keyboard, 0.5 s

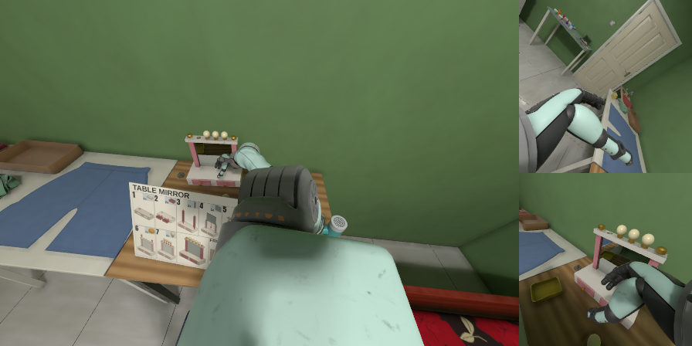R -151 519 524, -53 83 -16, -28 1 96, 45, tips 13 11 104, 18 68 105, 3 68 105. L -405 360 -121, -32 -1 95, 91 -29 31, 81, tips 13 10 103, 18 -89 104, 3 -89 105. Base. Head -80 45. Camera 723, 3 71 71, 100 -5 0

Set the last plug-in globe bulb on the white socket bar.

R> d40 f98 s3 q7 j1
